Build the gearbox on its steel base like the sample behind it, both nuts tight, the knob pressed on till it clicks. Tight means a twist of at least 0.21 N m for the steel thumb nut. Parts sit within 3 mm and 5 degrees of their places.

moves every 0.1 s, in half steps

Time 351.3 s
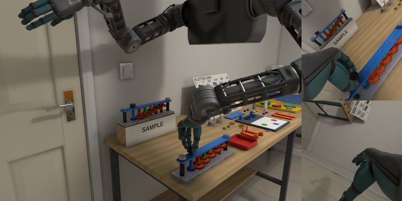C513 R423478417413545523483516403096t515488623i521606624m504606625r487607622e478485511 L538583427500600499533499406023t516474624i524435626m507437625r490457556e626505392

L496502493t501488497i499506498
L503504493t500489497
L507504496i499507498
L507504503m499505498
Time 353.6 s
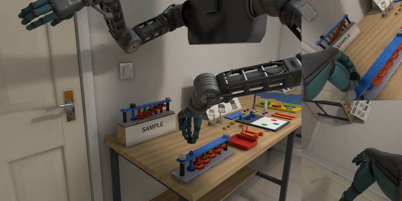C513 R423478417413545523483516403096t515488623i521606624m504606625r487607622e478485511 L538574427500600500533500406023t516474624i524435626m507437625r490457556e628502390

hold
L502520498
L503538497
L504540501
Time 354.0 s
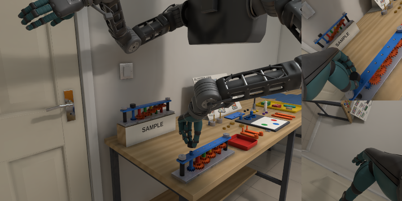C513 R423478417413545523483516403096t515488623i521606624m504606625r487607622e478485511 L539579426500600500533500406023t516474624i524435626m507437625r490457556e628503391

L502530502
L500518500500500500500
L500510498
L498506500
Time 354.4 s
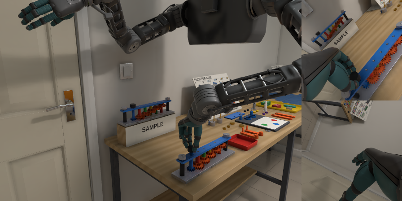C513 R423478417413545523483516403096t515488623i521606624m504606625r487607622e478485511 L539582426500600500533500406023t516474624i524435626m507437625r490457556e627505392

L500506500
L503506497
L505502497
L504502501
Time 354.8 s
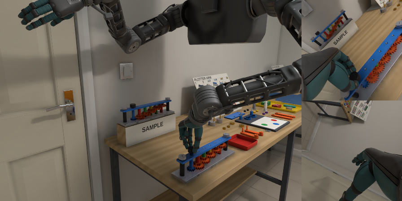C513 R423478417413545523483516403096t515488623i521606624m504606625r487607622e478485511 L539583426500600500533500406023t516474624i524435626m507437625r490457556e627505392

L502502508
L495502507
L490502502t500491498
L493502495t500492498m500502500
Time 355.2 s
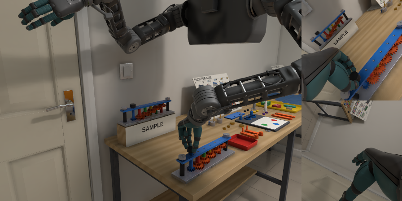C513 R423478417413545523483516403096t515488623i521606624m504606625r487607622e478485511 L538583427500600500533500406023t516474624i524435626m507437625r490457556e626505393

L498502492t500491498
L505502493m500503499
L507502496i499505498
L505502503m499504498
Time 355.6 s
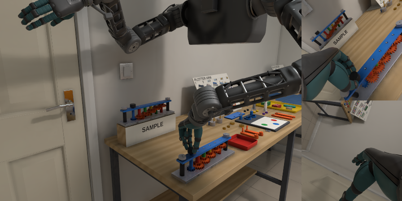C513 R423478417413545523483516403096t515488623i521606624m504606625r487607622e478485511 L539584426500600500533500406023t515473624i524435625m507436625r490457556e627505392

L501502506t500493499i499505499
L499504504t500493498
L496504501m500503499
hold
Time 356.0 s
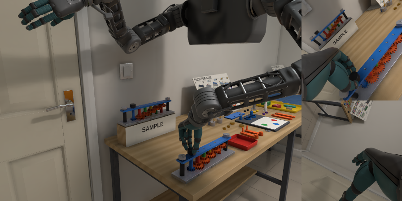C513 R423478417413545523483516403096t515488623i521606624m504606625r487607622e478485511 L539584427500600500533500406023t515474624i524435626m506436625r490457556e627506393

hold
hold
Lt500496499i500502499m500501499
Lt500500501i500501500m500501500
L500502500t500502500i500498500m500498500
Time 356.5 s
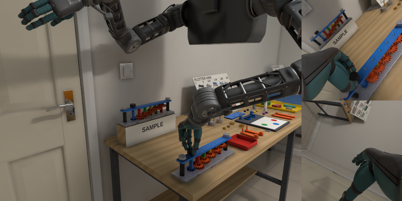C513 R423478417413545523483516403096t515488623i521606624m504606625r487607622e478485511 L539584427500600500533500406024t515475624i524435626m506436625r490457556e626506393

Lt500504500i500496500m500496500
Lt500506500i500491500m500490500r500501502
Lt500505500r500501505
Lt500502500i500496500m500495500r500503506
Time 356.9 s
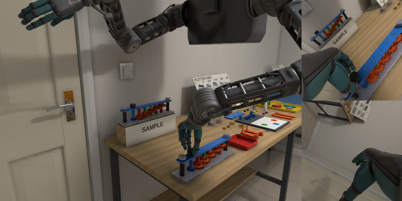C513 R423478417413545523483516403096t515488623i521606624m504606625r487607622e478485511 L539585427500600500533500406038t515480624i524427626m506428625r490458558e626506393

Lr500502506
Lr500501505
L500498500
L502496498
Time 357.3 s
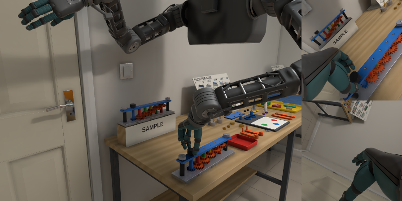C513 R423478417413545523483516403096t515488623i521606624m504606625r487607622e478485511 L539584427500600500533500406039t515480624i524426626m506427625r490460565e626506393

L501490496r500500501
L501486494507500503500
L501482496515500505500
L506486488524500507500
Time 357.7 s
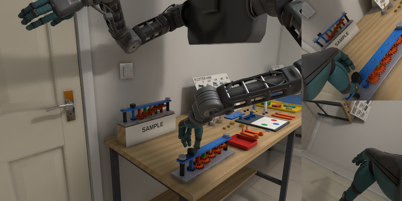C513 R423478417413545523483516403096t515488623i521606624m504606625r487607622e478485511 L539582426498600505533505406039t515480624i524426626m506427625r490460566e628505392

L507494478527500510500e512498499
L510502469522500507500
L511506469511500504500
L507506478
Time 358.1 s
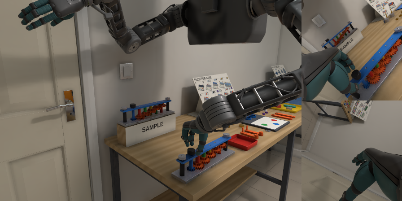C513 R423478417413545523483516403096t515488623i521606624m504606625r487607622e477485511 L541581421493598520532521408039t515480624i524426626m506427625r490460566e630505393

hold
hold
hold
L500504500
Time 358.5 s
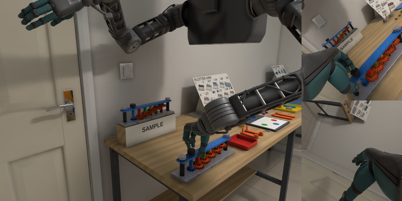C513 R423478417413545523483516403096t515488623i521606624m504606625r487607622e477485511 L541582420493598519532521408039t515480624i524426626m506427625r490460566e630505392

L500510500
L500516500
L500520500
L502520500
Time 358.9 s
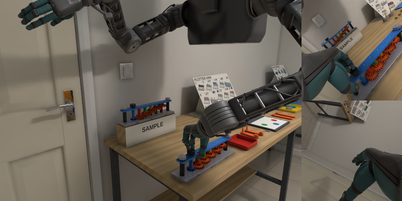C513 R423478417413545523483516403096t515488623i521606624m504606625r487607622e478485511 L541584420493598520532522408039t515480624i524426625m506426625r490460566e629506393

L504526501
L504528501m500501501
L504530501i499502500
hold
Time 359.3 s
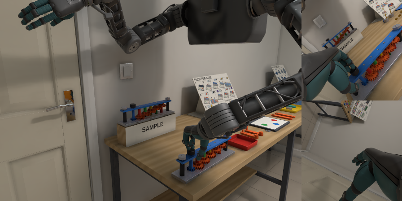C513 R423478417413545523483516403096t515488623i521606624m504606625r487607622e478485511 L541584420492597522532524408040t515480624i524425625m506425624r490460566e629506394

L505528503
L505518503i499503500m500502501
L503506503m500502502
L502492502i499503500m500502502
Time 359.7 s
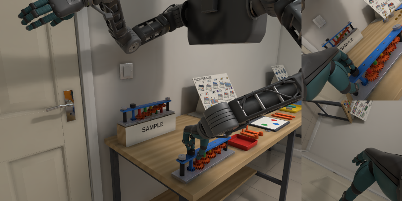C513 R423478417413545523483516403096t515488623i521606624m504606625r487607622e477485511 L541584420493597521532523408038t515480624i524427625m506427625r490460566e629506394

L502482502493498497500
L497480513487500495500i500500501
L489486525478500493500i500499500m500499499
L487494534474500492500
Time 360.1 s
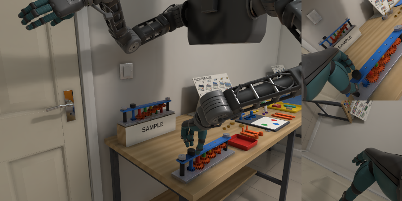C513 R423478417413545523483516403096t515488623i521606624m504606625r487607622e477485511 L540581423497599510533510406038t515480624i523428625m506427626r490460566e629504392

L489502531474500492500
L492510520482500494500
L496516509
L502518500
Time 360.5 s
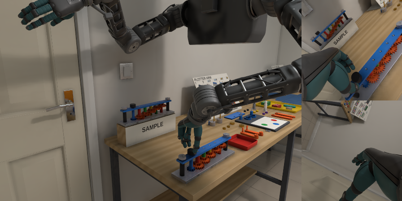C513 R423478417413545523483516403096t515488623i521606624m504606625r487607622e478485511 L539583426500600499533499406038t515480624i523427625m506427625r490460566e626505392

L502518500
L500512500
hold
hold
Lt500494500i500505500m500505500
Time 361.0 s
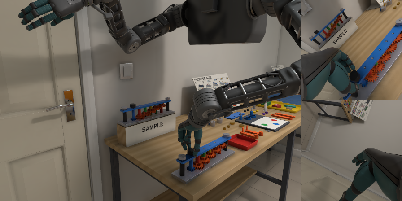C513 R423478417413545523483516403096t515488623i521606624m504606625r487607622e478485511 L539585426500600500533500406038t515480624i523427625m506427625r490460566e626506393

L500502500t500490500i500509500
Lt500493500i500504500m500505500
Lt500496500i500504500m500505500
Lt501500500i500501500m500501500
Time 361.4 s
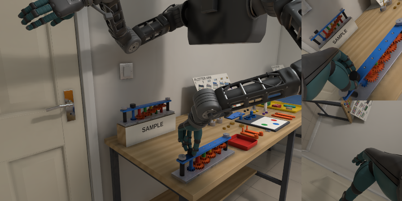C513 R423478417413545523483516403096t515488623i521606624m504606625r487607622e478485511 L539585426500600500533500406026t515474625i524433626m506434626r490460566e626506393

Lt501496499i500504499m500502499r500500499
Lt501491498i499505499m500503499r500500497
Lt501489497i499506498m500504498
Lr500500497
Lt501491498i499507499m500503499r500500497
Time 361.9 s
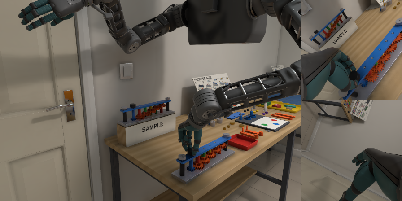C513 R423478417413545523483516403096t515488623i521606624m504606625r487607622e478485511 L539585426500600500533500406023t515472624i524433625m506435624r490460563e626506393

Lt500493499i500506499m500502500
Lr500499497
Lm500502499r500499497
Lt501493498
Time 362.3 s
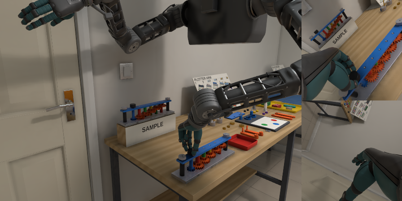C513 R423478417413545523483516403096t515488623i521606624m504606625r487607622e478485511 L539585426500600500533500406023t514472624i524434626m506435625r490459559e626506393

hold
Lr500499498
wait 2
L500498500
L500496500
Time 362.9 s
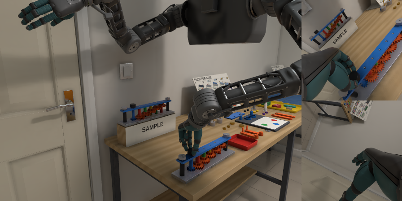C513 R423478417413545523483516403096t515488623i521606624m504606625r487607622e478485511 L539585426500600500533500406023t514472624i524434625m506435625r490458556e626506393

L500494500
L500494500
hold
hold
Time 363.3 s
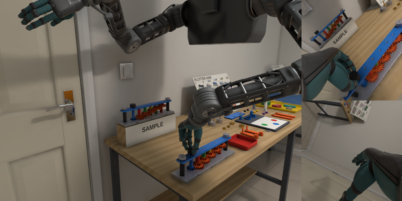C513 R423478417413545523483516403096t515488623i521606624m504606625r487607622e478485511 L539584426500600500533499406023t514472624i524434625m506435625r490458556e626505392

Lt502493499i498506499r500499500
hold
hold
L500502500
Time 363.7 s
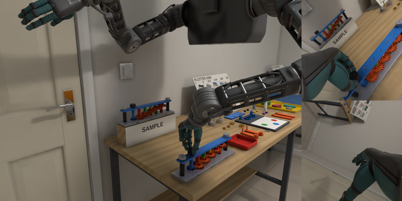C513 R423478417413545523483516403096t515488623i521606624m504606625r487607622e478485511 L539584426500600500533500406024t515473624i523434626m506435624r490457556e626505392

L500504500
L500506500
L500506500t501494499i500504499m500501500
Lt500498500i500501500
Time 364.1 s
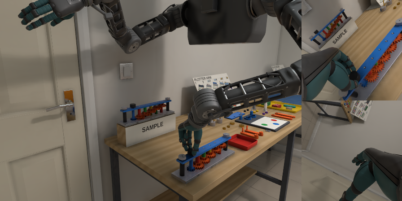C513 R423478417413545523483516403096t515488623i521606624m504606625r487607622e478485511 L539585426500600500533500406024t515473624i524433626m506435625r490457556e626506393

Lt500501500i500499500m500499500
Lt500503500i500497500m500497500
Lt500505500i500495500m500494500
Lt500505499i500494499m500494500r500502504
Lt500503500i500497500r500501505
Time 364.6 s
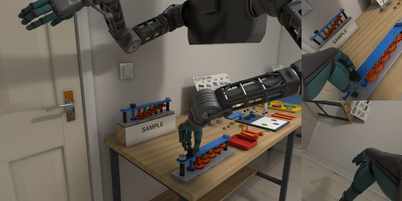C513 R423478417413545523483516403096t515488623i521606624m504606625r487607622e478485511 L539585426500600500533500406034t515477624i524428626m506429625r490458557e626506393

Li500499500r500501505
Lr500501505
L500498500r500501505
L500494500
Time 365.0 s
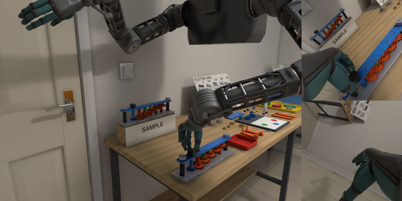C513 R423478417413545523483516403096t515488623i521606624m504606625r487607622e478485511 L539585426500600500533500406036t515479625i524427626m506428625r490460564e626506393

L500484500
L500474500t500506500i500495500m500494501
L500458498t500517500i500483500m500483501e505480485
L499444496t500528500i500472500m500472501e508472480
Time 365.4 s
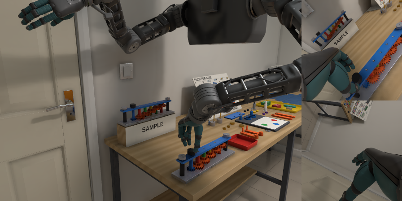C513 R423478417413545523483516403096t515488623i521606624m504606625r487607622e478485511 L539580426500600500533499406049t515485625i524421626m506421626r490460566e627503391

L503428485t500527499i500476499m500473500
L508422472t500518497
L516428451i500494498
L521438438m500498499
